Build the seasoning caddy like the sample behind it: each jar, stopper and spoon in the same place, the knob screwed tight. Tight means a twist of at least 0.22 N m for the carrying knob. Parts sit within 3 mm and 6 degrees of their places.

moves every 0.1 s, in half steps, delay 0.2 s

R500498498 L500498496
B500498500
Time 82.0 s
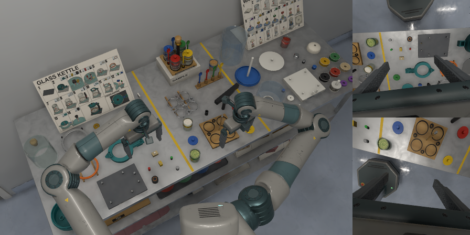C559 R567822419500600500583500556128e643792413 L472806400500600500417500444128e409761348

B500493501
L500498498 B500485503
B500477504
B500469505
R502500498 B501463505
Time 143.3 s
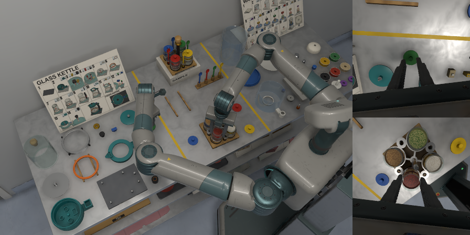C559 R554855442500600500594499466050e607776508 L472863461500600500564499423030e481785377

R502510498
R504512499
R504512499
R504512501
R502510500
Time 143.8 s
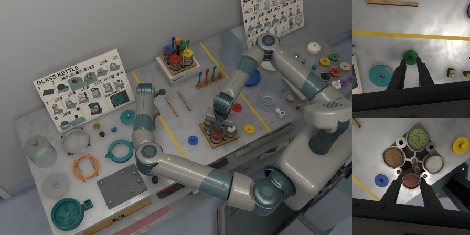C559 R554858442500600500594500466050e607778508 L472863461500600500564499423030e481785377

hold
R502498500
hold
hold
hold
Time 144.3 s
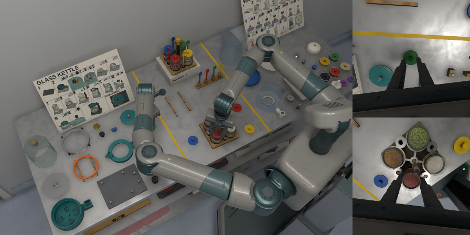C559 R554859442500600499594500466050e607779508 L472863461500600500564499423030e481785377

hold
hold
R504498499502502500514 L502508500
R504498499502502500513 L504520501
L504534501
R502498500500500500500 L504540501
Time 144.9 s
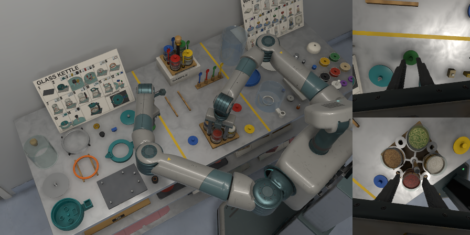C559 R555859442500600500594500465063e607779508 L472865462500600500564499423030e481785378

L502534498
L502524498
hold
R502496498 L502502500500500500477
R502480498
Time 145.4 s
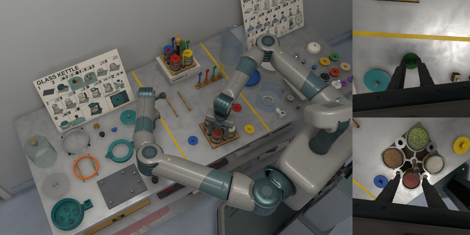C559 R555859442500600500594500465063e607779508 L472871462500600500564499423030e481789378

R502458500 L504498501
R503428505500502502500
R506402511
R507384522500504500500
R513378536500506500500
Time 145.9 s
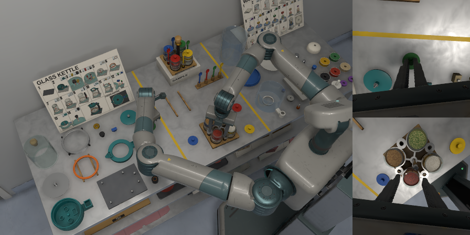C559 R555847443500600500593500464063e608773508 L472871462501600499564499423013e481789378

R521384556
R533398573500506500468 L502494498
R550430589e591466542 L502478498
R565466598500506498500e602490549 L504456499
R571512595e605518552 L512426501500502500500
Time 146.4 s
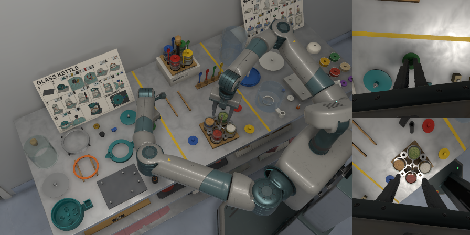C559 R559828455499600500592500461031e620760514 L472870462501600499564499423013e481789378

R572548592500506500500e602542549 L529404500500504500500
R566578582500506500500e591558542 L557402500500506500500
R561592575 L586412500500508500500
R557600568500506498500 L609436499500508500500
R555602565 L615456501498508500500
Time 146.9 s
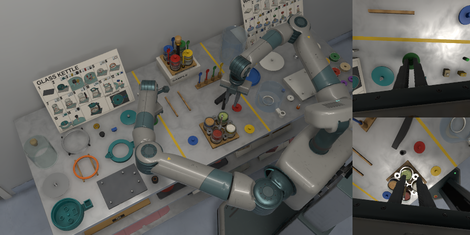C559 R573839474500600499590500457031e641767523 L482853462500600500561500421013e481780377

R552602563502506500500 L602474500
R550600560 L582488500498504498500
R544586551502504500500 L551496499
R536568541
R521542525500502500500
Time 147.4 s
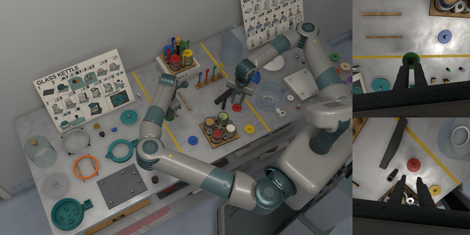C559 R583857486500600500589500455031e656781528 L498848462500600499559499419013e482776379

L503498497
R504506501
hold
hold
hold
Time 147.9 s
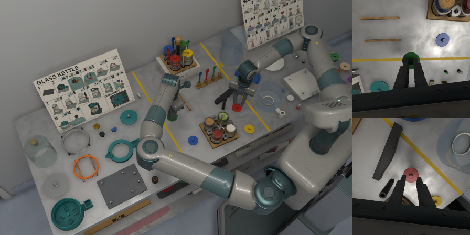C559 R585863489500600499589500454031e661785528 L499848462501600499559499419013e482776379

hold
hold
R498498498 L498498498
hold
R498498498
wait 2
R500510498e492502498
R500522500
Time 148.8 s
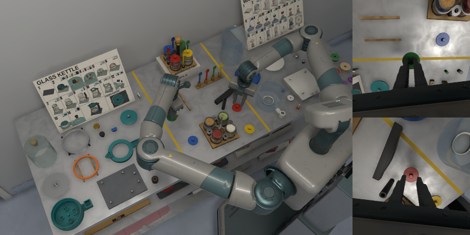C559 R585863489500600499589500454031e660785528 L499848462501600499559499419013e482776379

R500536500
R500542500
R502534500
R502524500
hold
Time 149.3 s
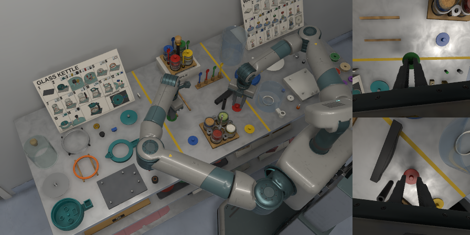C559 R585870489500600499589500454031e660788528 L499848462501600499559499419013e482776379

R500504498
hold
R500498498500500500476
R500498498
hold
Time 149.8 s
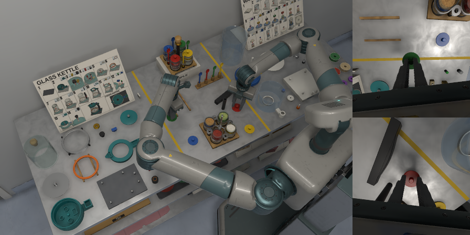C559 R585871489500600499589500454031e660789528 L499848462501600499559499419013e482776379

hold
R500494498
R500478498
R501454494
R500424482502502500500
R499400465e482442498 Le502502502
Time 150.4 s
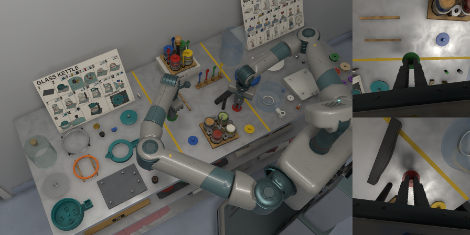C559 R585870489500600499589500454013e660787528 L499848462501600499559499419013e482776379

R496394436500504500500e460438493
R491400410e441438489
R484418388498504498500e416448484
R476434376e395454475
R465452370498504498500e380462468
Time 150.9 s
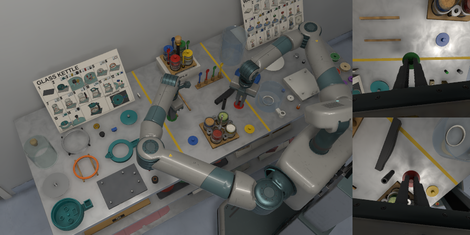C559 R583849477499600500588501452013e652775527 L499848462501600499559499419013e482776379

R457466368500504500500
R442482373500504500500 L500498498
R428494382500504500500
R408510406
R396522432498504502500
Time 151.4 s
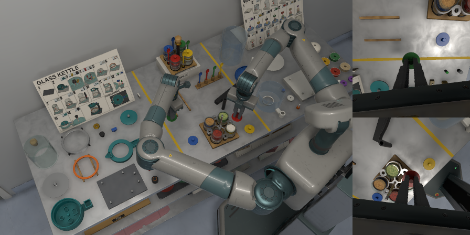C559 R573843451501600501586500449013e625769517 L499848462501600499559499419013e482776379

R402526460
R420524481
R450514493
hold
hold
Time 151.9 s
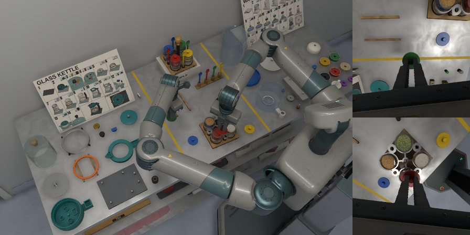C559 R556847442501600500585499448013e608773508 L499849462501600499559499419013e482776379

R500500500
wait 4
R504498501
hold
hold
R504500501
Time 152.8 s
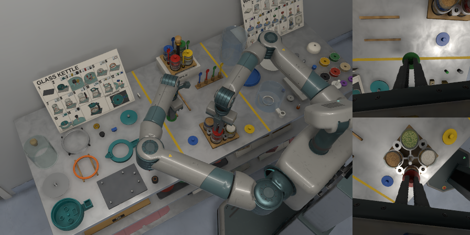C559 R554848442500600500585500448013e607773508 L499848462501600499559499419013e482776379

R504504499
R504508499
R504510499
R502510500
R502510500e500502500
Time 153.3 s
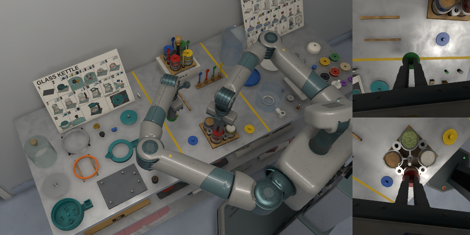C559 R554849442500600500585500448013e607774508 L499848462501600499559499419013e482776379

R502510500
R502510500
R502510498
R502512498
hold
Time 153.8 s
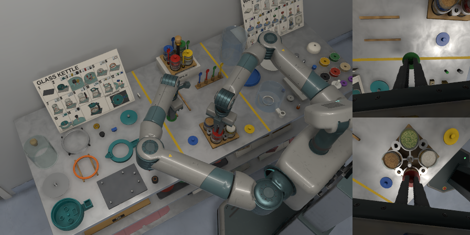C559 R554851442500600499585500448013e607775508 L499848462501600499559499419013e482776379

hold
R502504500
hold
hold
R502498500
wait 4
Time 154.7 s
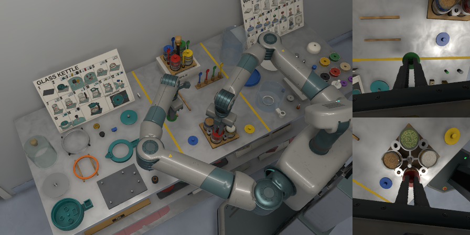C559 R554852442500600499585500448013e607775508 L499849462501600499559499419013e482776379

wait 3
R502498498500500500514
R502498498500500500512
hold
hold
R502494500
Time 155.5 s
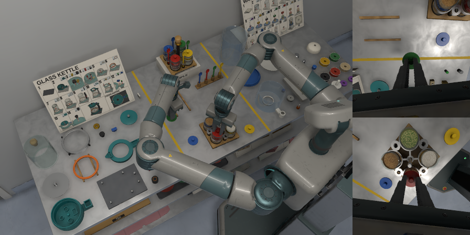C559 R554852442500600499585500448025e607775508 L499848462501600499559499419013e482776379

R502480500500502500500
R504460501500504500500
R503428505500508500500
R507402516500512500500
R509386535500516500500
R512388556500518500503
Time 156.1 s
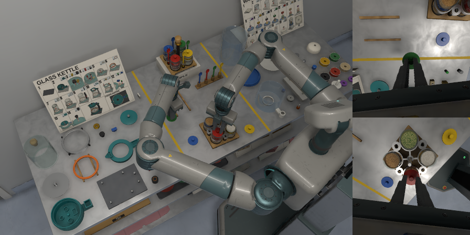C559 R554843443500600499583500445025e609769508 L499849462501600499559499419013e482776379

R515406583500518500500
R518432606500516500500
R520460623500516500496
R520482631500516500500e585502541 L502494498
R519498635502518500500 L504476499
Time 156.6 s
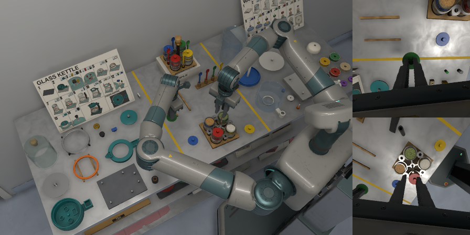C559 R557826457500600499577500436025e622761515 L499848462501600500559499419013e482776379

R518510635502518500500 L507452497
R518516635502518500500 L515420499
R518522633502518500500 L529402498
R516522632502516500500 L558402498
R516524634502516500500 L584416498
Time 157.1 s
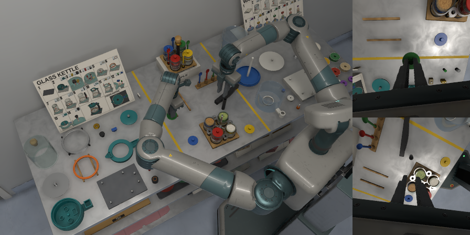C559 R560827488500600499567499426024e639764522 L501838462501600500559499419013e482771378

R514524634502516500500 L611440500
R514526634502518500500 L624464503
R514524634502518500500 L630490506e529482555
R514524632502518500500 L629512510
R513524628502518500500 L625536511
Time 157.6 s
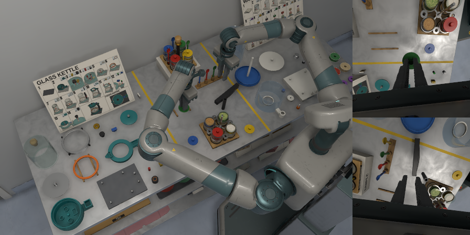C559 R563832515500600499558499418024e648769525 L521827462500600500558500419013e486763385

R513522619502516500500 L618554512
R509518598502512500500 L614568511
R506514575502510500500 L610572510
R503508542 L608568509
R502502519 L605560509
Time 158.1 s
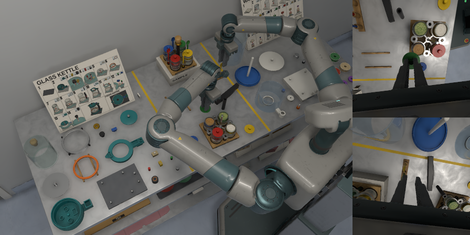C559 R565836537500600499550499413024e650773526 L543836465500600499559499419013e493767399

L590546508
L571534505
L543520501
hold
L507502497
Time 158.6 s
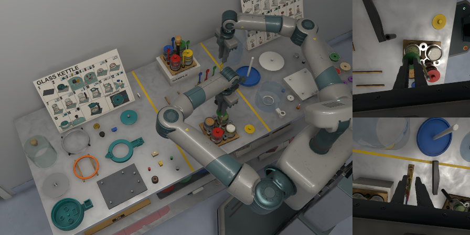C559 R566837542500600499548500412024e650773526 L563847467500600499559499419013e501772410

hold
hold
hold
hold
R499496496
R497496495
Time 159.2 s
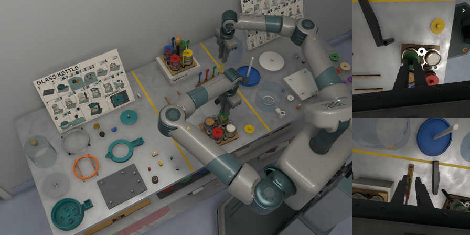C559 R566837541500600500548500412024e650773526 L564848467501600499559499419013e501773410

hold
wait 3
L498500498
L498504498
L498506498
L498508498
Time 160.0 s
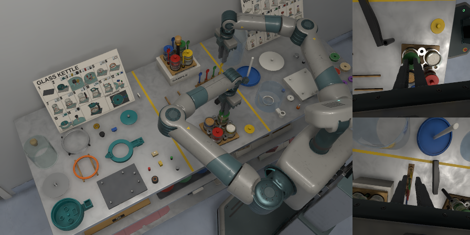C559 R565837541500600500548500412024e650773526 L564848467501600499559499419013e501773410

L498510498
L501510496
L501510496
L501510496
L500510498
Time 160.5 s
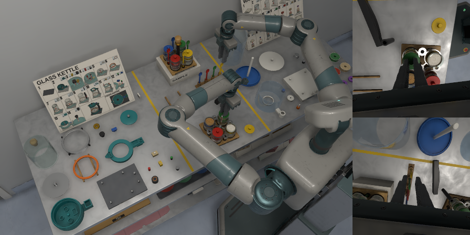C559 R565837541500600500548500412024e650773526 L563850467501600499559499419013e501774410

L500512498
hold
R501498496
L499506496
hold
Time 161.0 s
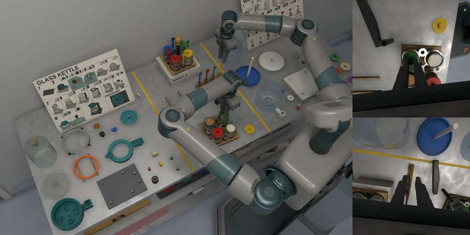C559 R565837541500600500548500412024e650773526 L564852467501600500559499419013e501775410

hold
hold
L500498498500500500500
hold
hold
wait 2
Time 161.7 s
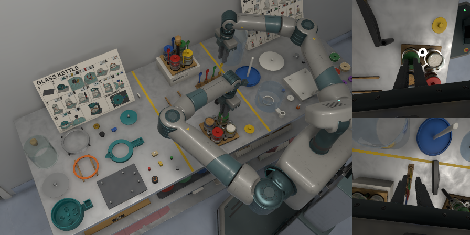C559 R565837541500600500548500412024e650773526 L563852467501600499559499419013e501775410

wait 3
R500512498 L500498498500500500515
R500528498 L501498496500500500512
R500548498
R502560498
R500564498 L498498498
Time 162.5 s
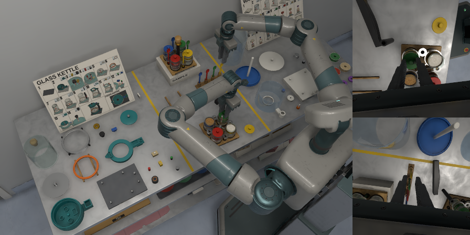C559 R565841541500600500548500412024e650775526 L564852467501600499558499419025e501775410

R500560498
R500544498
R500526498 L500496498
L500484498500502500500
R501504496500500500476 L507468497500504500500
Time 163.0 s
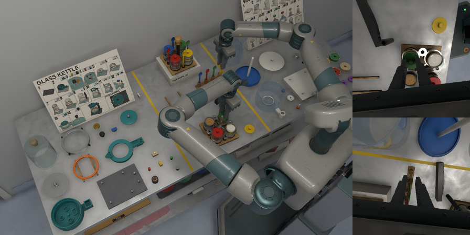C559 R565852541500600500548500412024e650781526 L563852467501600499558499419025e501775410

L528448496500510500500
L555440494500516500505
L583464483500522500500
L603500471500524500500
L609542462500526500500
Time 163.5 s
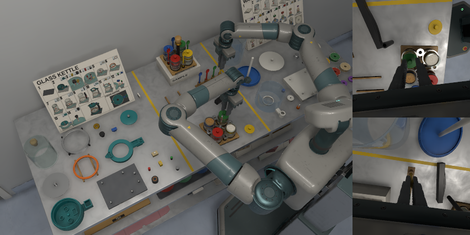C559 R566853541500600499548500412007e650781526 L570843466501600499552499415030e504770413

L603568459500526500500
L594582461500524500500
R498494498 L586584464500522500500
R498480498 L572570471500520498500
R500462498 L556554477500516498500
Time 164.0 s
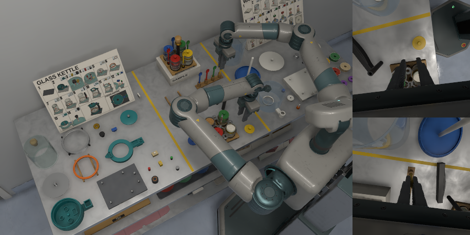C559 R566853541500600499548500412007e650781526 L591856459500600499537499407030e515778424

R501444496 L534530485
R502434492
R504434474500502500500
R506438452500506498500 L500500498
R509442430500508498500
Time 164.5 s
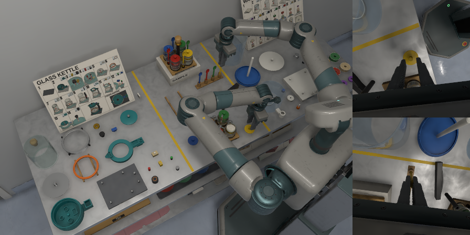C559 R566844541499600500548500412007e650777526 L598863457500600499530499405030e520783428

R512444419500510500500
R510452424500508500500
R509462441500506500500
R504476462
R502488480 L500498498
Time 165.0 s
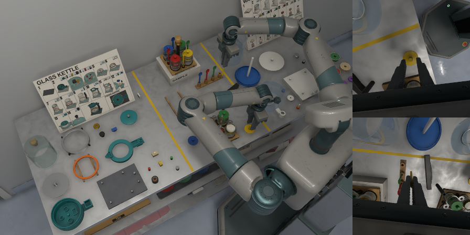C559 R567834528499600501543501410007e653771526 L598863457500600499530499405030e520783428

hold
hold
hold
L500510498
L500522498
L498536500
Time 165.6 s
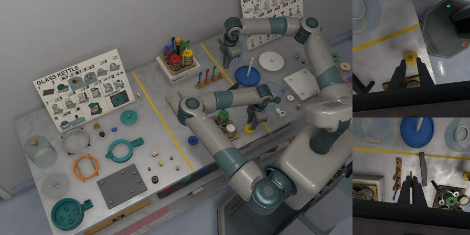C559 R568832525500600500542500409007e653771526 L598863457500600499530499405030e520783428

L498540500
L498534500
L500524498
hold
hold
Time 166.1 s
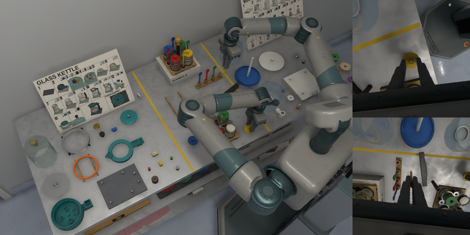C559 R568832525500600500542500409007e653771526 L598870457500600499530499405030e520788428

hold
L498498498502500500477
hold
hold
L500498498
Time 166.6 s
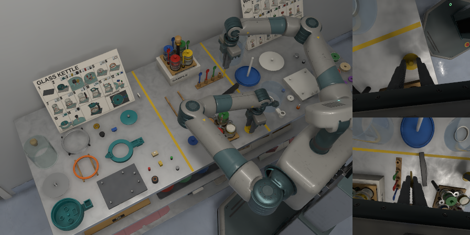C559 R568832525500600500542500409007e653771526 L598871457500600500530500405013e520789428

L500496498
L500482498
L498464498500502500500
Re496500499 L493436494e493452496
L487414493500504500500
L474396490500504500500
